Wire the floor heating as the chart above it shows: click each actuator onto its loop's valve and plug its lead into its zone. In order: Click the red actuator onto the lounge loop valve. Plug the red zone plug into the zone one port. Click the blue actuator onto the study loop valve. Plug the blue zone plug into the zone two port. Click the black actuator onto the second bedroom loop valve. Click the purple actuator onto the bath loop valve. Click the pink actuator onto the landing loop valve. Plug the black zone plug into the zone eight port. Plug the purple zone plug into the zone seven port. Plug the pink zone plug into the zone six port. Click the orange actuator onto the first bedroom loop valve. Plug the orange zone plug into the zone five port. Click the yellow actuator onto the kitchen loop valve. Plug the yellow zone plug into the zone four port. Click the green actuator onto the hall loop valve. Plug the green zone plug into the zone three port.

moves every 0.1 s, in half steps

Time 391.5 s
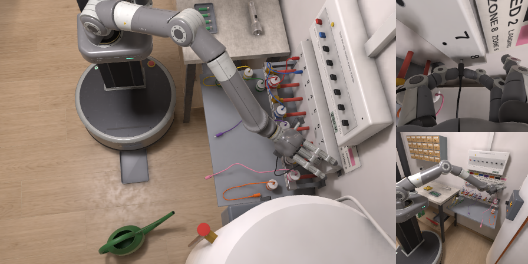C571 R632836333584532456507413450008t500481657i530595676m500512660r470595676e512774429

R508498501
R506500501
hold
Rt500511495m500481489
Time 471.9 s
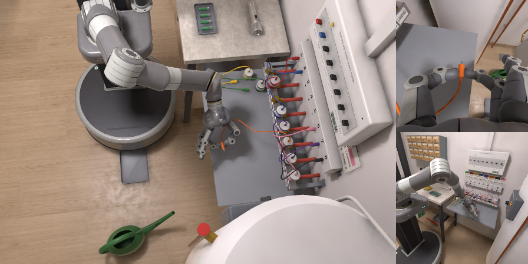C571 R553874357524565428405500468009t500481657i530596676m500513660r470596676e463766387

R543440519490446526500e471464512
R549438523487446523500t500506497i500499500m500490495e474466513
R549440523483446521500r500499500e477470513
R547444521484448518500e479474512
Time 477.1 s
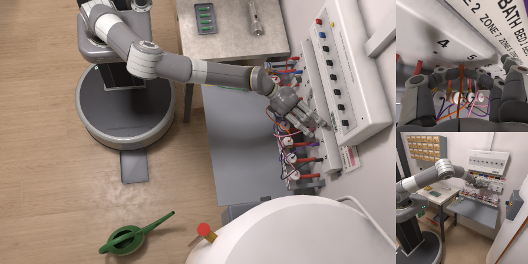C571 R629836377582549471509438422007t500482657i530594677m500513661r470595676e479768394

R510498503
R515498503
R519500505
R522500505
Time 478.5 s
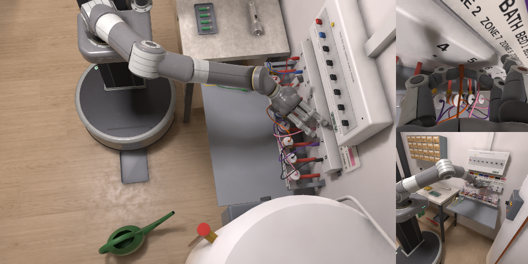C571 R630836378582549471509438422007t500483657i530594677m500513661r470595676e481768395

hold
R499500498t500510495m500482490
R502500499t500501500m500499500
R503500500t500498500m500501500
Rt500497500m500502500
Rt500496500m500503500
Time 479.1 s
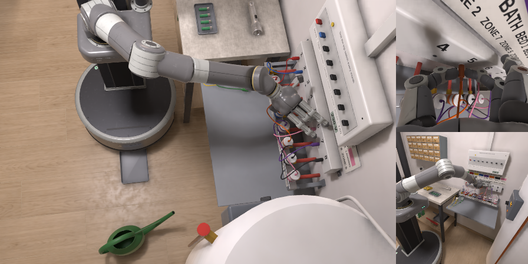C571 R631836378582549471509438422011t500481657i530594677m500515661r470595676e481768395

R500498500t500492500i500509496m500509499r500509496
R488492504t500491500i500517491m500510499r500519490
R473484508t500496500i500517490m500507499r500520488e474484493
R460476514i500516490m500502500r500516489e465474494
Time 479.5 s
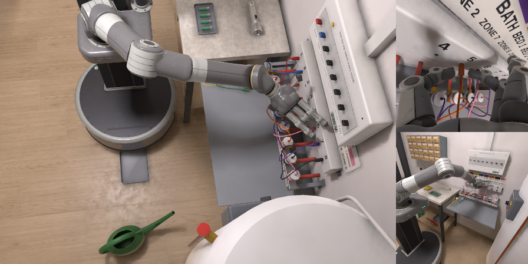C571 R628835379582549471509438422028t500473657i530609669m500524660r470611668e478767395

R452470517500500503500t500501501i500514489r500512490e460460504
R446468519501502504500i500511491r500509493e459448512
R441466519499504506500i500507494e458440521
R438466518499504506500r500503498e457438529
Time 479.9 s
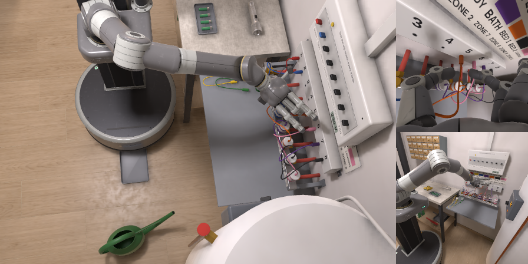C571 R618829382581550470509438422027t500474658i530622659m500524660r470623658e469756397

R441468519499504506500e459440535
R451474516499504506500e466452532
R466482512499504506500e477466526
R482490504
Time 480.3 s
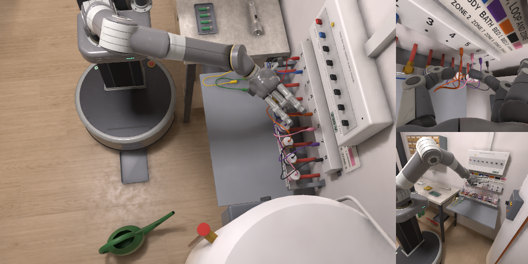C571 R605822386578553466508438422027t500474658i530624657m500524660r470625657e461746403

hold
R500500500501500502500
R500500500
hold
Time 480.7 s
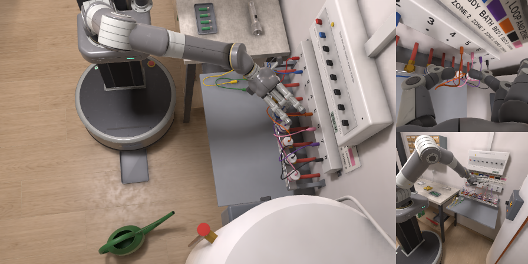C571 R605822386577554467509438422027t500474658i530624657m500524660r470624657e461745404

hold
R487492503504506502500t500496500m500504500
R471484508508512507500t500488502m500512502
R453474514513516510500
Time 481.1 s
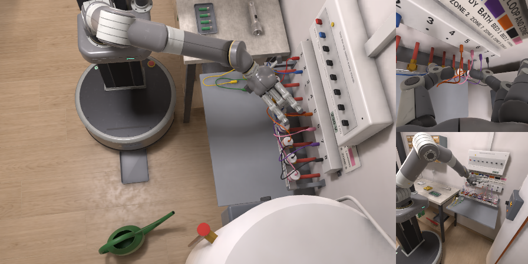C571 R602820387575556465507441419034t500470658i530624657m500528661r470624657e459741407

R442472517518522514500e472454548
R439474520520526515500
R443480527521528517500
R450492534521528517500m500501500
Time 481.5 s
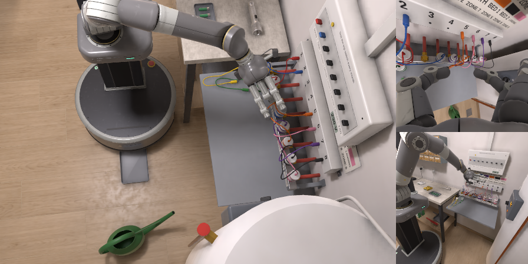C571 R589815391562569461496454411050t500462660i530624657m500535662r470624657e454732418

R456502537521528514500
R461510541520530512500
R466514544518530514500
R470518546518530514500
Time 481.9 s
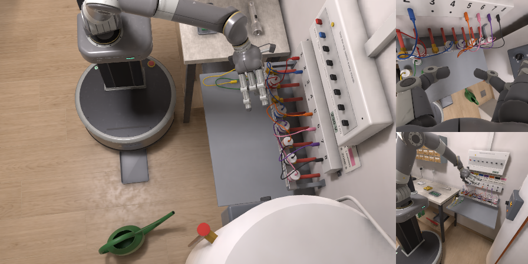C571 R579816401546579460479466408051t500462660i530624657m500536662r470624657e454729425

R470520546520530512500
R470520546521530511500
R470522546522530508500
R474528548522530508500
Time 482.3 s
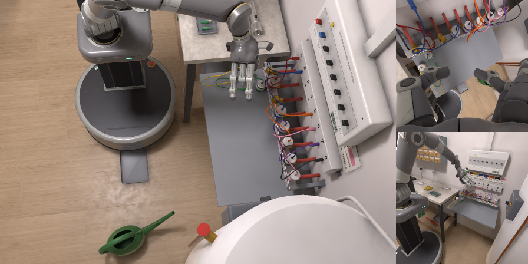C571 R573821411532588465460479411051t500462660i530624657m500536662r470624657e457728428

R480536549522530508500
R488544550522530505500
R495552552522530505500
R501558553522528505500
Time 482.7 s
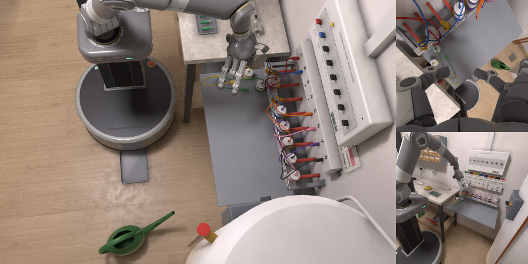C571 R569831423521594474440491420051t500462660i530624657m500536662r470624657e464730428

R507564551521526504500
R513564549518524501500
R516564546517522499500
R521564542517520499500
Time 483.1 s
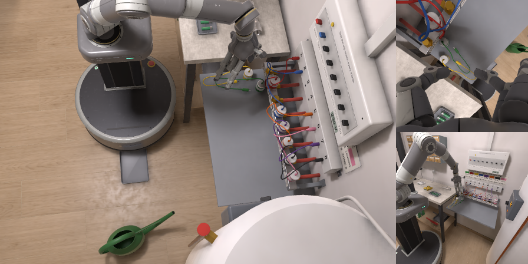C571 R572845434516598485426501433051t500462660i530624657m500536662r470624657e474736425

R523562538516518498500
R523560535513516497500
R522558534512516499500
R524558534512514499500
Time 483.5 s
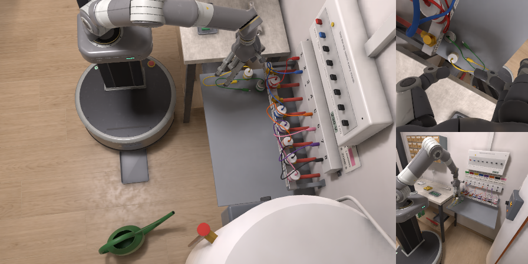C571 R577859442515599493417508444051t500462660i530624657m500536662r470624657e483744423

R525558531510512497500
R521548524508512497500
R516536520508510497500
R509520511
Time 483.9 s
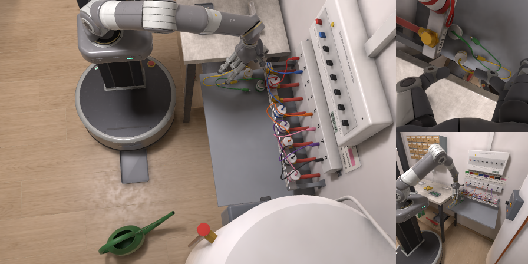C571 R582870448516599498413513453051t500462660i530624657m500536662r470624657e491751422

R502506503
hold
hold
R503514498500494500500
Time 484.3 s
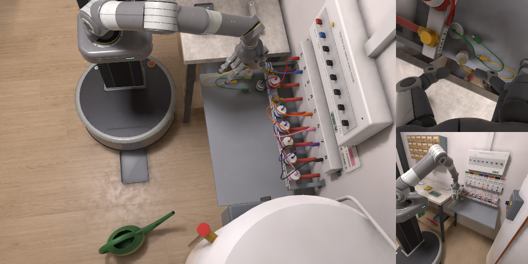C571 R583871449516599499413514453051t500462660i530624657m500536662r470624657e492751422

R506530498500490500500
R508538497500488500500
R507536499500488500500
R507536499
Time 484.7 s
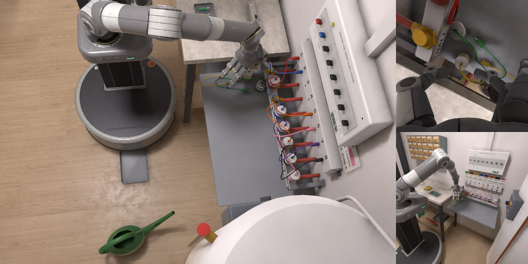C571 R584879448516599500417513446051t500462660i530624657m500536662r470624657e495757420

R506536501500496500500
R503534500
R502532499
R503528500
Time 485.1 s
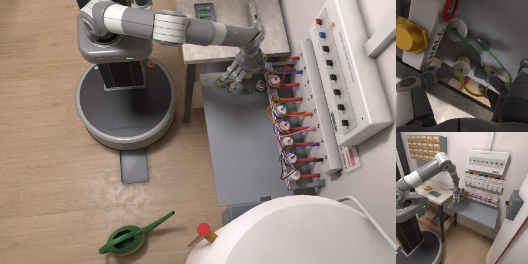C571 R585886448516599501418513444051t500462660i530624657m500536662r470624657e499761419

R503524500
R502522499
R500520500
R500512500
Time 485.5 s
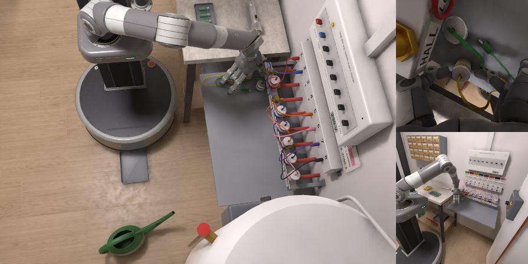C571 R586892448516599501418513444051t500462660i530624657m500536662r470624657e501764419

hold
hold
hold
R498500501
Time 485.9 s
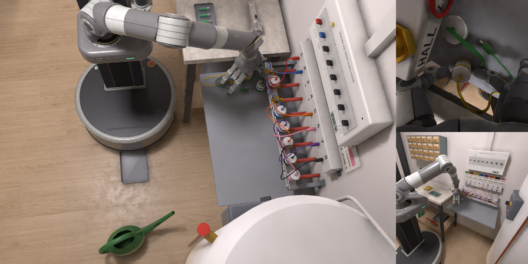C571 R586892448516599501418513444051t500462660i530624657m500536662r470624657e501765419

Rt500504498m500496498
Rt500512498m500488498
hold
Rm500494499
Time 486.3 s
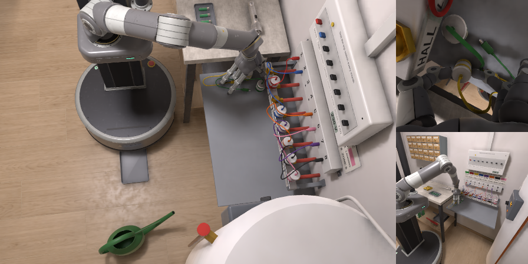C571 R586892448516599501418513444036t500469659i530624657m500529661r470624657e501765419

Rt500507498m500493497
Rt500514494i500494505m500480490r500497503
Rt500520489i500493506m500469482r500493506
Rt500522488i500492506m500466480r500491508
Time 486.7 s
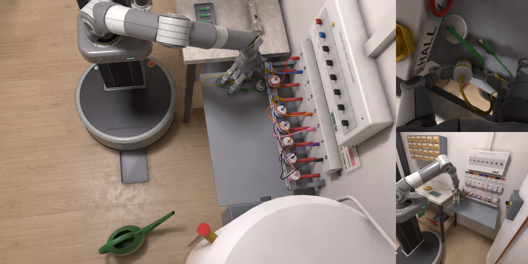C571 R586892448516599500418513444033t500472658i530620661m500529660r470622660e501765419

Ri500492506r500492506
Rt500520491i500492506r500491506
R500496500i500492505r500493505
R497486500i500492505
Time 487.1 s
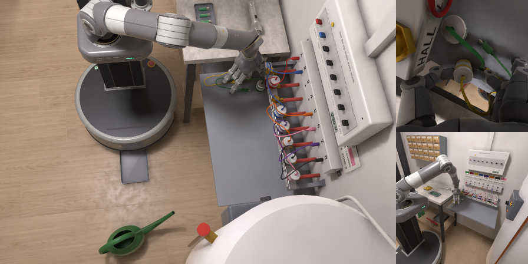C571 R585892448515599500418513444033t500473657i530611668m500529660r470610669e501764419

R492476499i500492505r500498501
R482464499500500497500i500492505
R475456497i500492505
R467452493
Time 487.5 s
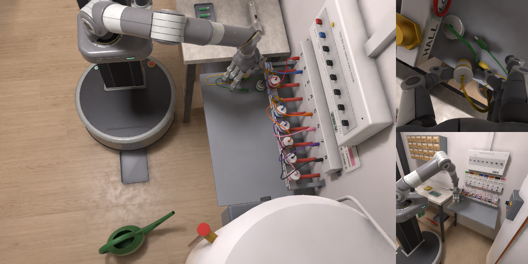C571 R582885448517599500418514444033t500473657i530601674m500529660r470603674e496758419

R460450488
R456450476
R453452463
R452456449
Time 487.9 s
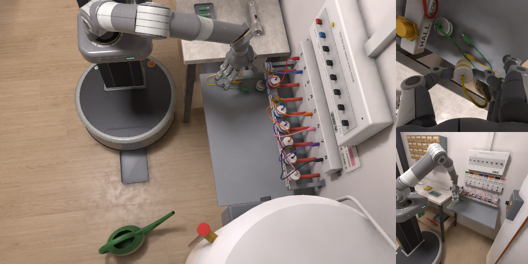C571 R572874443517599500418514444033t500473657i530598676m500529660r470602674e484748417

R452462439
R451476429
R451488419
R452498413
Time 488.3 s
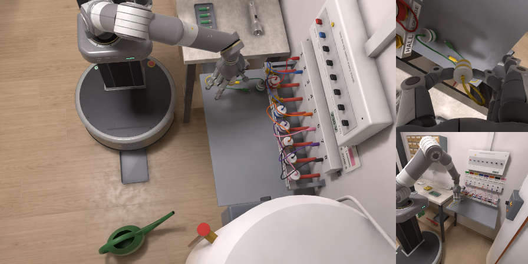C571 R561868427517599500418514444033t500473657i530598676m500529660r470602674e470743411

R452504413
R452510410
R453514408e455508469
R454514406
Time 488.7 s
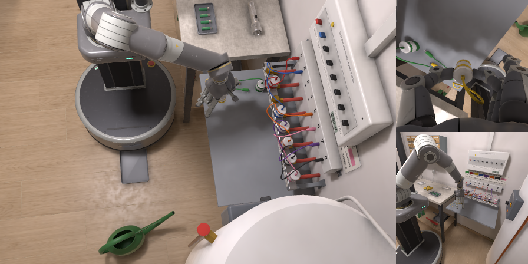C571 R551870407517599501418514444033t500473657i530598676m500529660r470602674e459744403

R454514406
R456512405
R457510404
R459510405
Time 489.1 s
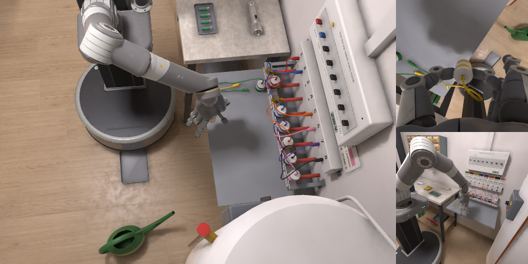C571 R541873386516599501418514444033t500473657i530598676m500529660r470602674e448749395

R459510405
R459508403
R460506401
R462506403
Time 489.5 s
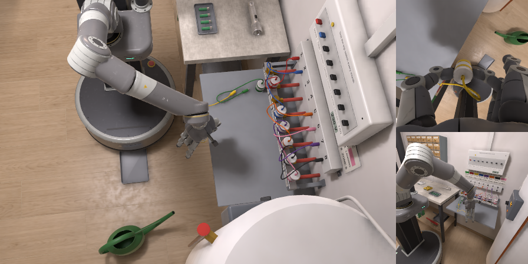C571 R531875364516599501418514444033t500473657i530598676m500529660r470602674e439755388

R461508406
R465506413
R468504421
R473504430
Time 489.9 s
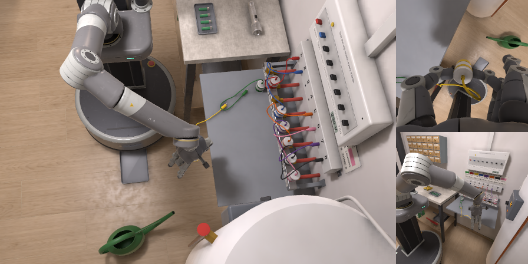C571 R523876345516599501418514444033t500473657i530598676m500529660r470602674e433763382

R475504436
R477502439e480538478
R477502439
R476504437
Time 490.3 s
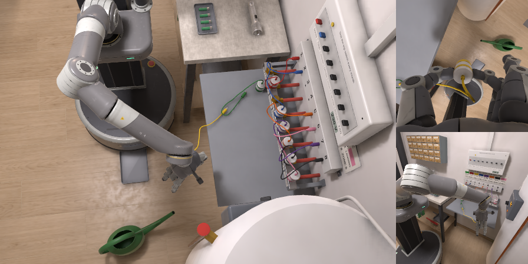C571 R518877331516599501418514444033t500473657i530598676m500529660r470602674e429771378

R477504442
R479502448
R483502455
R491500476
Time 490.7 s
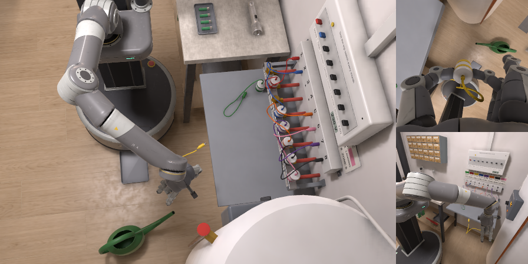C571 R513878319516599501418514444033t500473657i530598676m500529660r470602674e428777375

R498500494
hold
hold
hold
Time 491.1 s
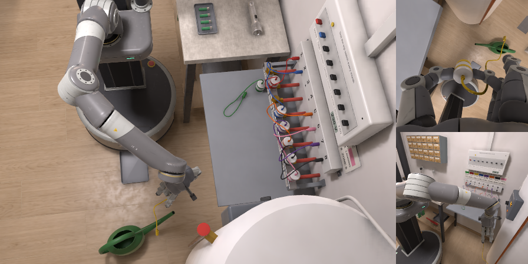C571 R513878318516599501418514444033t500473657i530598676m500529660r470602674e428777375

hold
hold
hold
hold
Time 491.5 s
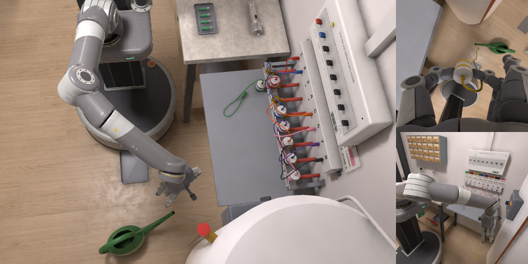C571 R513878318516599501418514444033t500473657i530598676m500529660r470602674e428777375

hold
hold
hold
hold
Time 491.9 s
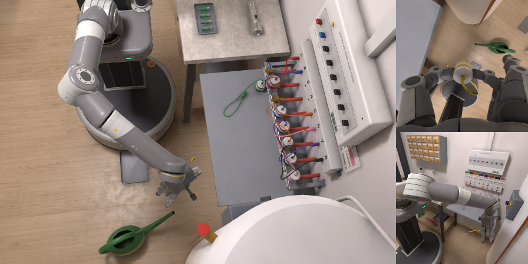C571 R513878318516599501418514444033t500473657i530598676m500529660r470602674e428777375

hold
hold
hold
hold
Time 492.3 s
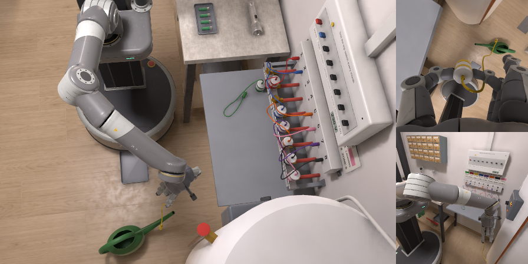C571 R513878318516599501418514444033t500473657i530598676m500529660r470602674e428777375

hold
hold
hold
hold
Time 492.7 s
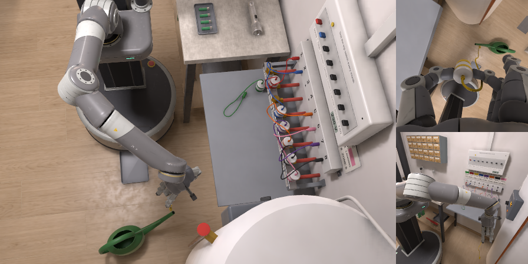C571 R513878318516599501418514444033t500473657i530598676m500529660r470602674e428777375

hold
hold
hold
hold
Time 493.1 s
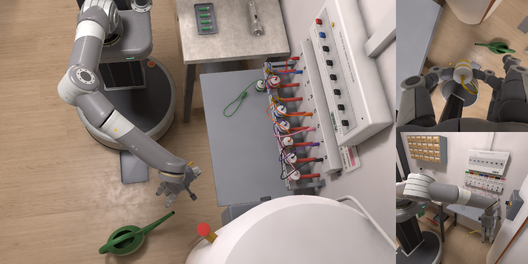C571 R513878318516599501418514444033t500473657i530598676m500529660r470602674e428777375

hold
hold
hold
hold
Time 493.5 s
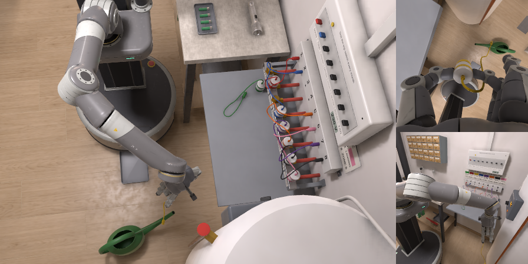C571 R513878318516599501418514444033t500473657i530598676m500529660r470602674e428777375

hold
hold
hold
hold
